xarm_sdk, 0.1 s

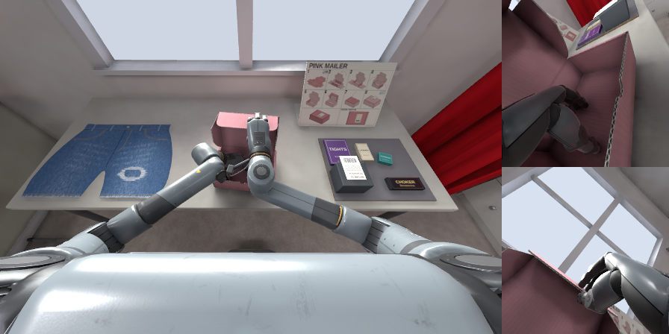R 548 -10 242, 82 0 -57, 57 1 82, 8, tips 17 35 123, 25 59 126, 6 61 126, -13 57 122. L 489 64 19, 0 2 -100, -62 78 1, 73, tips 17 -8 126, 28 -93 126, 6 -103 124, -17 -99 121. Base. Camera 114 0 669, 53 0 -85, 0 -100 0
right.set_servo_cartesian([548.1, -9.6, 242.1, 124.9, 0.5, 90.1])
right.set_gripper_position(73)
right.move_thumb(16.6, 35.2, 123.2)
right.move_index(24.6, 59.5, 125.7)
right.move_middle(5.6, 60.5, 126.2)
right.move_ring(-13.4, 56.8, 122.3)
left.set_servo_cartesian([489.2, 63.7, 19.3, 179.1, 0.4, -141.7])
left.set_gripper_position(645)
left.move_thumb(16.7, -8.4, 125.9)
left.move_index(27.7, -92.7, 125.6)
left.move_middle(5.6, -102.8, 124.3)
left.move_ring(-17.3, -98.9, 121.0)
base.move(0.0, 0.0, 0.0)

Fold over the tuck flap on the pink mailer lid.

right.set_servo_cartesian([547.5, -10.7, 230.2, 128.9, 0.5, 89.6])
right.set_gripper_position(44)
right.move_thumb(16.6, 36.2, 121.2)
right.move_index(24.6, 60.5, 124.7)
right.move_middle(5.6, 58.5, 125.2)
right.move_ring(-13.4, 57.8, 121.3)
left.set_servo_cartesian([485.6, 68.3, 1.2, 177.4, 0.1, -141.7])
left.set_gripper_position(719)
left.move_thumb(16.7, -0.4, 124.9)
left.move_index(27.8, -95.7, 125.6)
left.move_middle(5.6, -101.4, 125.6)
left.move_ring(-16.9, -98.7, 121.0)
base.move(0.1, 0.0, 0.0)
